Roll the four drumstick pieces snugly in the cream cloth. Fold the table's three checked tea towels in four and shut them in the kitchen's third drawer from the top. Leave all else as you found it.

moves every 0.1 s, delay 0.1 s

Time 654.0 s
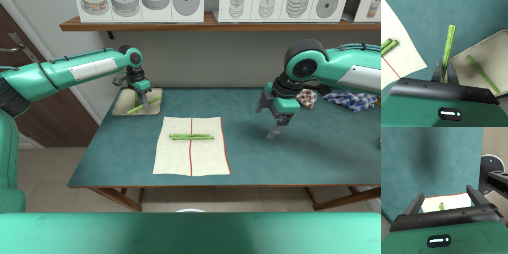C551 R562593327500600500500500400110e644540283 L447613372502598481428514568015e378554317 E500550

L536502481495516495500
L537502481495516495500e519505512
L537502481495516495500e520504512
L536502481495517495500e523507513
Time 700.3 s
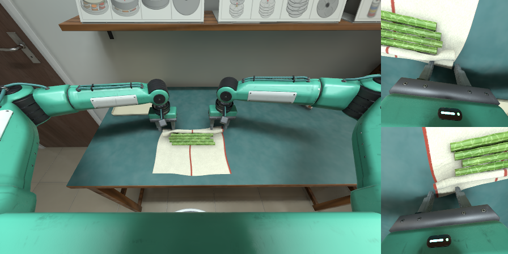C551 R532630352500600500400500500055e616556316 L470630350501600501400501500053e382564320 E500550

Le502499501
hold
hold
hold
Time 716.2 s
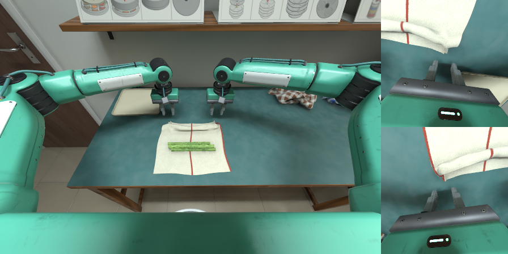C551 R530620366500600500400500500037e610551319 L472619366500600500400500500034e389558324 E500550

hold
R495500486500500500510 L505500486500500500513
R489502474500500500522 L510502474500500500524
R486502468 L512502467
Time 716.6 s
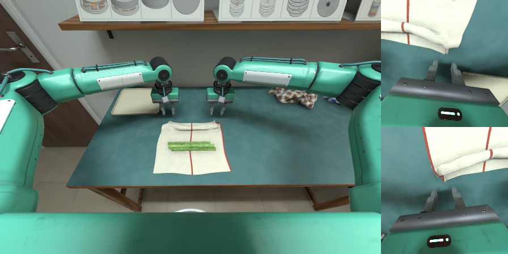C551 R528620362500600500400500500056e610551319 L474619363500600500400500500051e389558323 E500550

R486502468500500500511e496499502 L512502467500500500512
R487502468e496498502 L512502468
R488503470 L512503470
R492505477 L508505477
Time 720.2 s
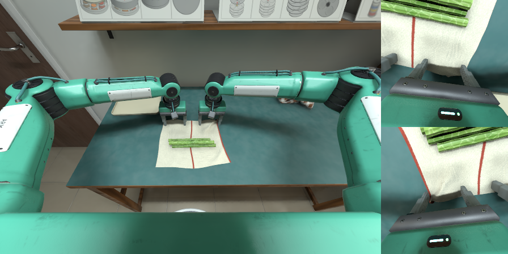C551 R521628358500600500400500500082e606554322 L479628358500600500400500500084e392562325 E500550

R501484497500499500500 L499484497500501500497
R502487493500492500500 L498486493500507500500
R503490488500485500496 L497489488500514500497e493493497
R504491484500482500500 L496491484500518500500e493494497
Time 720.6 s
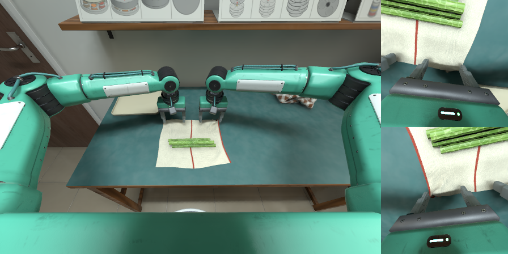C551 R522623356500600500400500493082e608552320 L479622356500600500400500507078e391559324 E500550

R504491484500481500494 L496492484500518500497e493496497
R504492484500481500500e503498497 L496492484500518500500e494497497
R503492485500481500497e505496496 L497492484500518500497e493496498
R503492485500481500500 L497492484500518500500
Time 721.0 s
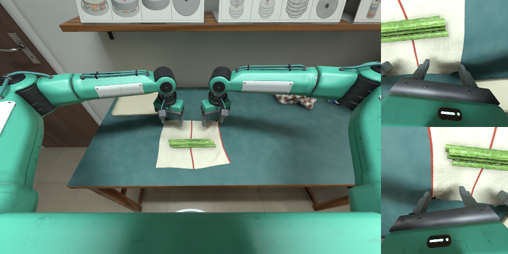C551 R524619350500600500406500466072e611550318 L477619350501600500406501533072e387557323 E500550

R504490485500481500497 L496490485500517500496
R504492484500481499500 L496492484500517501500
R504492484500481499497 L496492484500518501500
R504492484500481500500 L496492485500518500500
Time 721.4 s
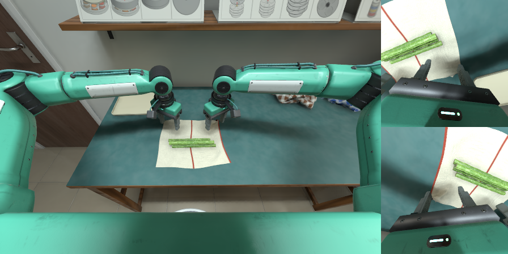C551 R525616344500600500419500441066e614548316 L475616343500600500417500556069e385556321 E500550

R503492485500482500500 L497492485500517500496
R501496483500482500500 L499496483500517500500
R500502481500483500497 L500501481500516500500
R499505481500484500500e502501499 L500505480500515500500
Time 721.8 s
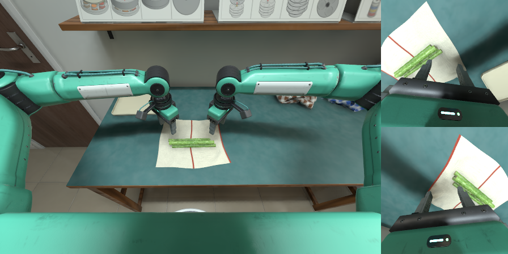C551 R526614337500600500438500421063e616548315 L474614337501600500434500575065e382556320 E500550

R499505482500483500500e502500499 L501505479500515500497
R499504481500483500500 L501505479500515500500e501501500
R500504481500483500497 L501505480500515500500
R499504481500483500500 L501504480500515500500
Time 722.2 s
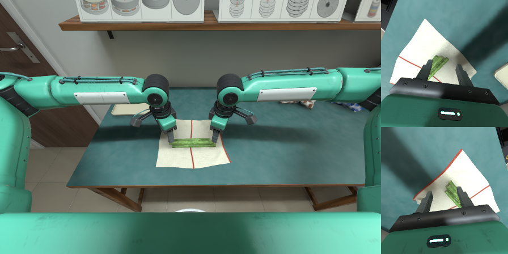C551 R526617329500600501459500409060e617549314 L475617329501600500452500588062e382557320 E500550

R499505481499483499500 L501505480500515500497
R499505481500484499500 L501504480500515500500
R499505481500484500497 L501504480500515500500
R499504481500483500500 L501504479500515500500
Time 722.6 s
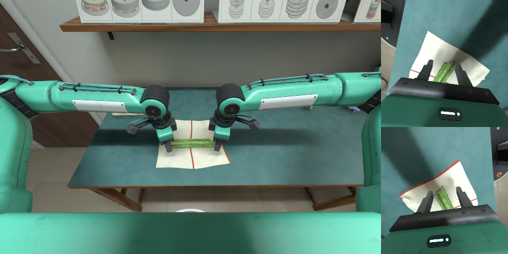C551 R525620322500600500483500401057e617551315 L475619320501600500473501596059e382558320 E500550

R499504481500483500500 L501505479500515500497
R499504481500483500500 L501505480500515500500
R499505482500484500500 L501505481500514501500
R499509487500490500500 L501508486500509501500
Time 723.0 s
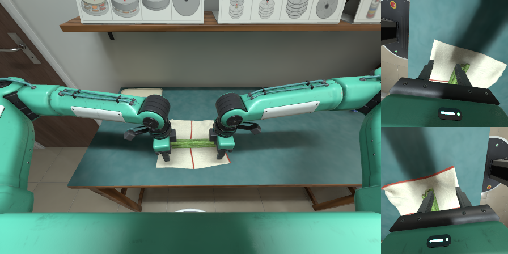C551 R525621314500600500508500400057e617552315 L475621312501600500495500600056e383560320 E500550

R499513493500497500497 L500512492e500504501
R498514496500500500497 L500514495
R498512496 L500513495501500500500
R499507497e496501502 L500507496
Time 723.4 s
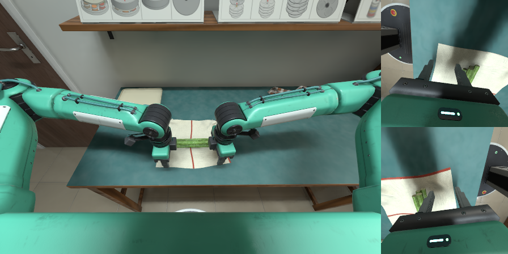C551 R524626311500600500514500401054e615555316 L475626309500600500500500600056e384562321 E500550

Re499499500
R500500499 L500500499
hold
hold
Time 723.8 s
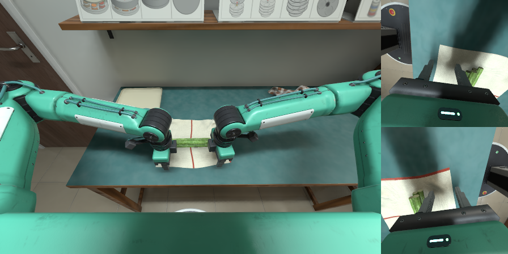C551 R524627311500600500514500401054e615554316 L475626308500600500501500600056e384562321 E500550

hold
R500502499 L500502500
R500504499 L500504500
R500505498 L500505500
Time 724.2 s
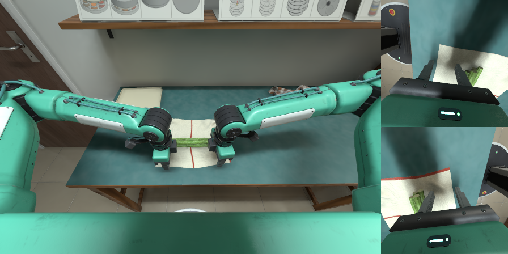C551 R524628311500600500514500401054e615554316 L475627309500600500500500600056e384562321 E500550

R500504498 L500504500
R500503499 L500503500
R500503499 L500502499
R500503499 L500502499
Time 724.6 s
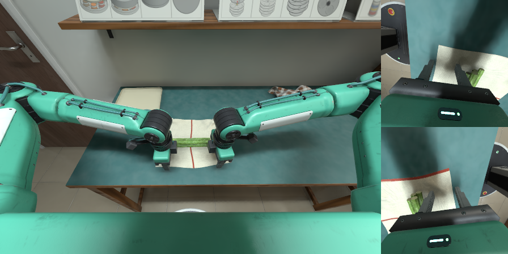C551 R524629311500600500514500401054e615556316 L475629309500600500500500600056e384563321 E500550

R500502499 L500502499
L500502500
hold
hold
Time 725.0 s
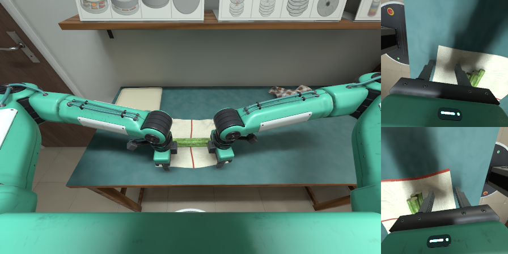C551 R524630311500600501514501401054e615556317 L475630309500600501500499600055e384564321 E500550

R499502500499500500496 L500501501499500500495
R499502501499500500491 L500501502499500500490
R499502501 L499501502
R500502501499500500493 L499501501500500499494
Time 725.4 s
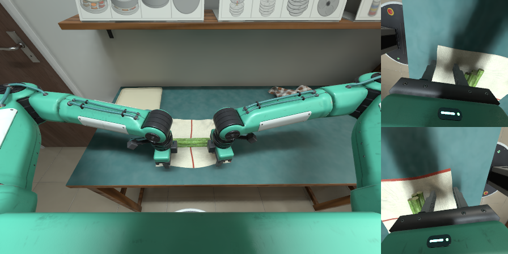C551 R524630312500600501513501401040e615556317 L475630310500600500501500600040e384564321 E500550

R500502502 L500501502
R500502502499500500496 L500501502500500500495
R500502503 L500501503
R500502502500500500495 L500501503499500500495
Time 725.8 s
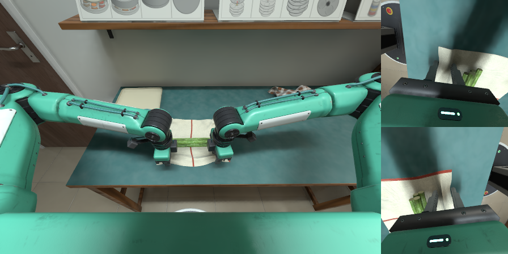C551 R524629313499600501514501401034e615556317 L475630311500600501501499600034e383564321 E500550

R499502503 L500501503
R499502502500500499495 L499501503500499500496
R499502503 L499501503
R500502502499500500496 L499501503500500500495
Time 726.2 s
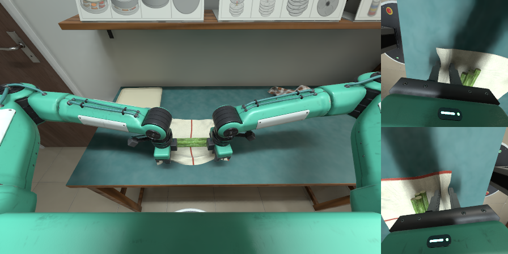C551 R523630314500600501513501401023e614556317 L475630312500600500500500600024e383564321 E500550

R500502503 L500501503
R500502503500500500495 L500501503500500500496
R499502504 L500501503
R499502504500500500492 L500501503500500500493
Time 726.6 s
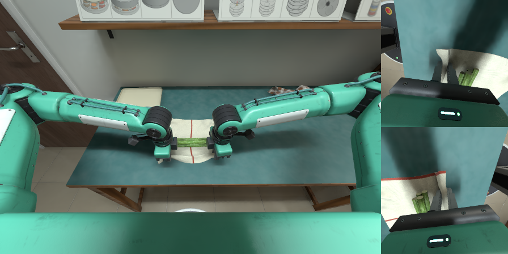C551 R523630315500600501514501401015e614556317 L475630314500600500500500600014e383564321 E500550

R499502505500500500492 L500501505500500500493
R499502506500500500494 L500501505500500500494
R500502505500500500494 L500501504500500500494
R500502503500500500494 L499501502500500500495
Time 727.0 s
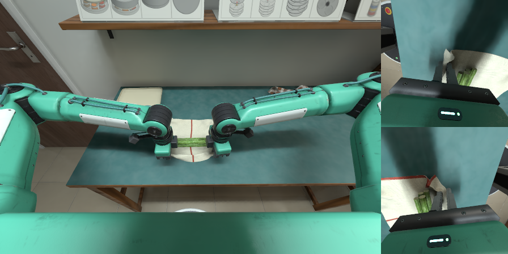C551 R523630317500600500514500401012e614556318 L475630315500600500500500600010e383564321 E500550

hold
L500501501
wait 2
R500499502499502500500 L500497502499500500500
R500494503497503500500 L500493503497500500500
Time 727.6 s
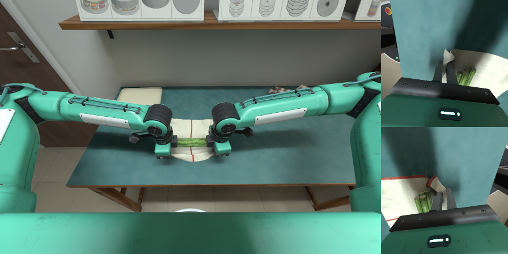C551 R523629317500600499513499401012e614556317 L475629316500600499501501600011e383563321 E500550

R500491502496503500500 L500490502496500500500
R500489500496503500500 L500489501496500500500
R500489500496503500500 L500489500496500500500
R500490500497503500500 L500491501496500500500
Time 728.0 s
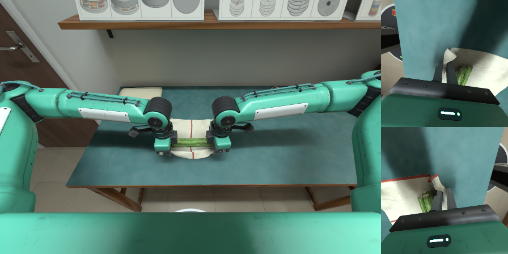C551 R523625317500600493509493401012e615554317 L475625316500600493501507600011e383562320 E500550

R501494500498502500500 L500494501
hold
R500499499
hold
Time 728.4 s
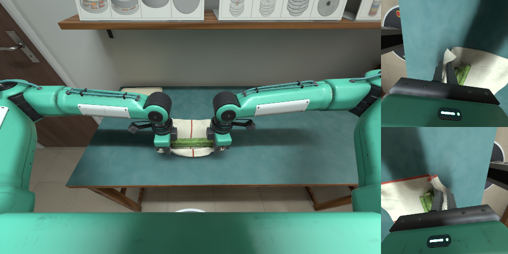C551 R523624318499600491507491401012e615554316 L475624317500600491500509600011e383561320 E500550

hold
hold
L500500499
L500501499
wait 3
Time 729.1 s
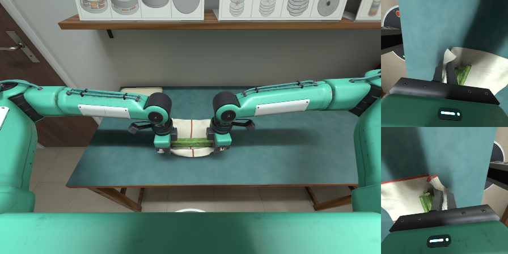C551 R523624318499600491507491401012e615554316 L475624317500600491500509600011e383561320 E500550

R500496502498501499500 L500496502498500500500
R500493506496502499500 L499492505496499500500
R500491508495503500500 L499491507495499500500
R500491507494503500500 L500491507494499499500
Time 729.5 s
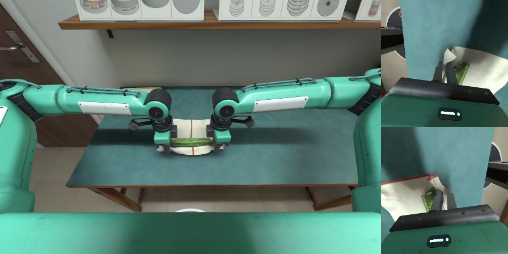C551 R523622320500599486504486401003e615553316 L475622319500599486500514599011e383561320 E500550

R500491507494503500500e498496501 L501491507494500500500
R499491507495502500500 L500491507495500500500
R500493507495501500500 L500493508495500500500
R500496507494500499500 L499496508494500500500
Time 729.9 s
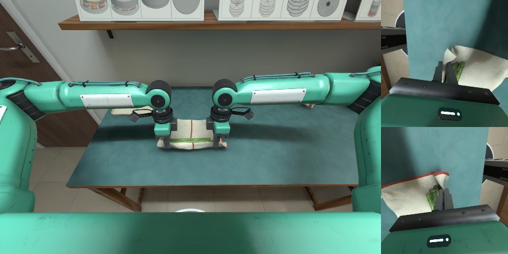C551 R523619323499598478501478402003e614552317 L475619322500597478499522597011e383560320 E500550

R500497508494500499500 L500497508494500500500
R500497508494500500500 L500497508495500500500
R500497508495500500500 L500497508495500500500
R500497508495500500500 L500497508494500500500e505501503
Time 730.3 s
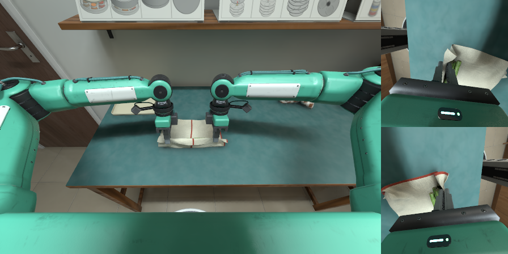C551 R523618327500595469501469405003e612553318 L475618326500595470499530595011e385561321 E500550

R499497508494500500500 L499497507494500500500e505499503
R500497508494500500500 L499498508494500500500
R500499507494500500500 L500499508495500500500
R500500507494500500495 L500500508495500500500
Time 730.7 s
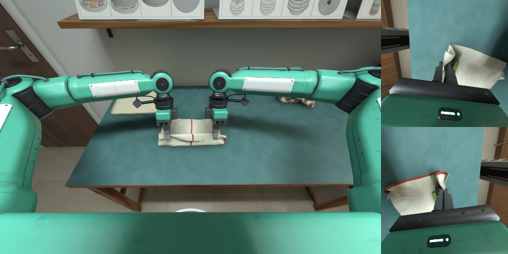C551 R523616330500592461501461408003e610554319 L475616330500592461499539592008e387561322 E500550

R500502508495500500500e493502504 L500502507494500500500
R500502508495500500500 L500503508494500500500
R500502508494500500500 L500503508494500500500
R500502508494500500500 L500502508495500500500
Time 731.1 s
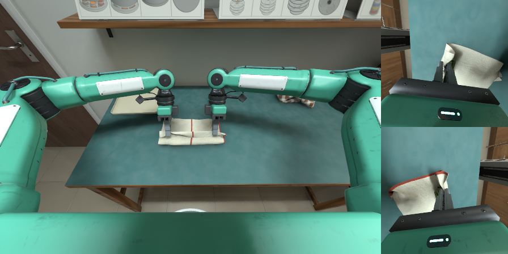C551 R523617334500588453501453412002e607556321 L475617333500588453499547588008e389563324 E500550

R500502508495500500500 L500502508495500500500
R500502507495500500500 L499501507495500500500
R500501504 L499501504
L500500501499500500500
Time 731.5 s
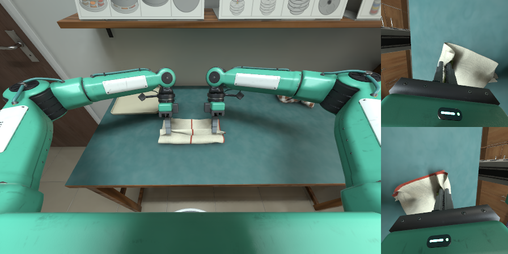C551 R523618337500585447501447415002e605558322 L475618336500585447499553585008e391564324 E500550

hold
hold
hold
R500500502498500500500 L500501502499500500500
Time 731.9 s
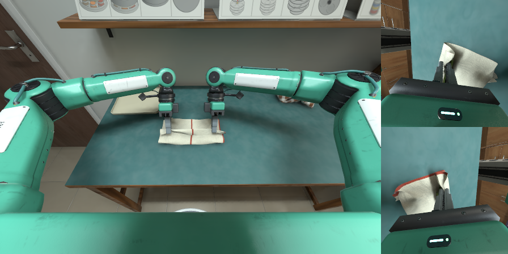C551 R523618337500585447501447415002e605558322 L475618336500585447499553585008e392565325 E500550

R500502504497500499500 L500502504497500500500
R500503506496500499500 L500503505496500500500
R500503505496500500500 L500503505496500500500
R500503505497500500500 L499503505497500500500
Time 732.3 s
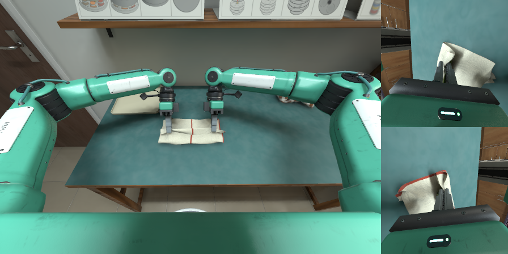C551 R523620339500582443501443418002e602559323 L475620339500582443499557582008e394566325 E500550

R500503505497500500500 L500502505497500500500
R500503505497500500500 L500502505497500500500
R500503505497500500500 L500503505497500500500
R500503504497500500500 L499504504497500500500
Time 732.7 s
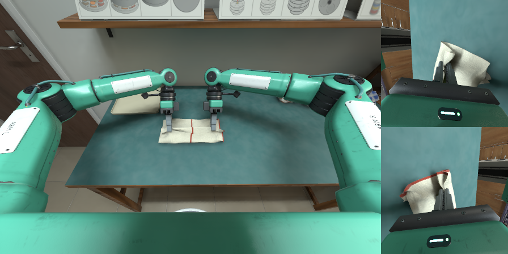C551 R523621342500579439501439421002e600561324 L475621341500579439499561579008e396568326 E500550

R500504504497500500500 L499504504497500500500
R500506504497500500500 L500504504497500500500e508501503
R501508504497500499500 L500504504497500500500
R501506503497500500500 L500504504497500500500
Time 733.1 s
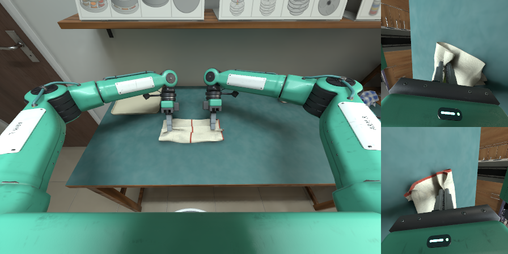C551 R523624344500576435501435424002e597564325 L475624343500576435499565576008e398569327 E500550

R500503503497500500500 L500504503497500500500
R500501502
hold
hold
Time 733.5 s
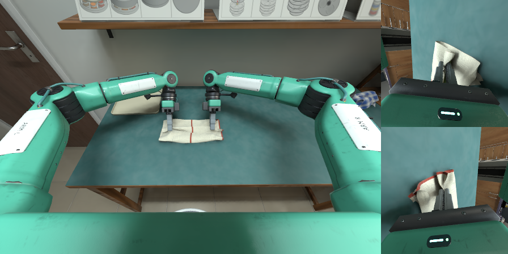C551 R523625345500574433501433426002e596565326 L475625344500574433499567574008e400571327 E500550

hold
L500501499
hold
hold
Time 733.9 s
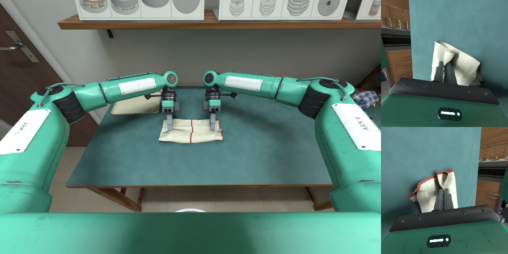C551 R523625345500574433501433426002e596565326 L475625345501574433499567574008e400571327 E500550

hold
hold
R500500500 L500500500
R500500502 L500500502
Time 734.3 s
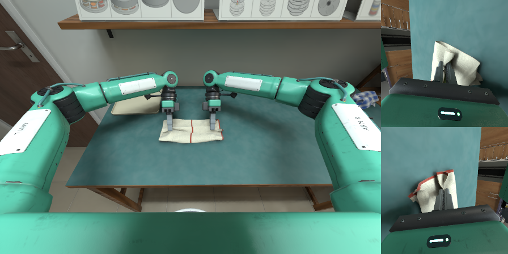C551 R523625345500574433501433426002e596565326 L475625345500574433499567574008e400571327 E500550

R500500503 L500500503
R500500504 L500500503
R501500503 L500500503
R501500503 L500500503
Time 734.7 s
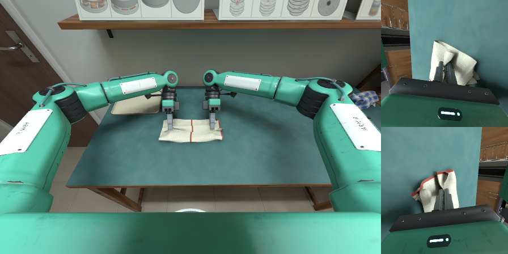C551 R523625347500574433501433426002e595566326 L475625346500574433499567574008e401571328 E500550

R500501503 L500500503
R500503503 L499501502
R500504503 L499502502
R500504503 L500503503
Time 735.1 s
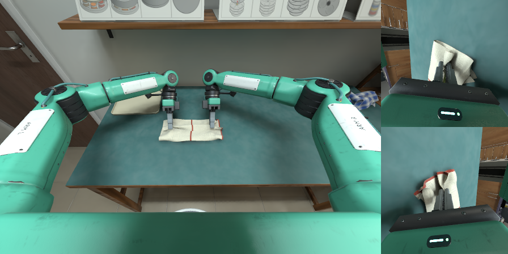C551 R523625349500574432502432426003e594566327 L475626348500574433499567574008e402571328 E500550

R501505502
hold
hold
R501504500502501499500
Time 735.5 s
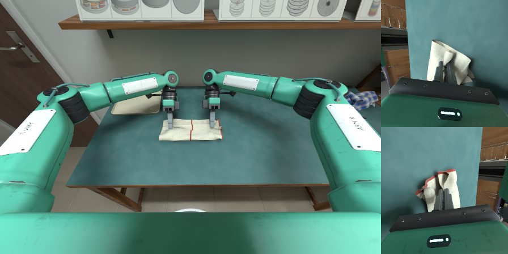C551 R523625349500573432502432427003e593566327 L475626349500574433499567574008e402572329 E500550

R501504500502501499510 L500499500500500500504
R501503500502501499507
R500501500501500500510 L500498499500500500508
R500497499501500500500 L500496498
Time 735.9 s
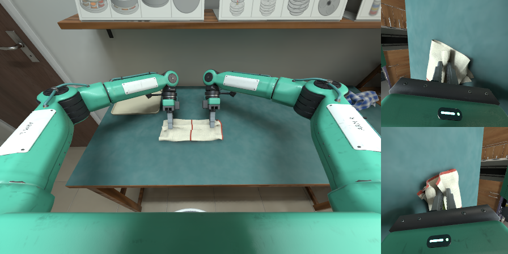C551 R523626349500574432501432426010e593566327 L475626348500574433499567574018e402571328 E500550

R500497499501500500511 L500496499501500500503
R500494501502500500500e497493502 L500494502
R500492503502500500503 L500493504502500500503
R500492504503500500500 L500492504503500500500
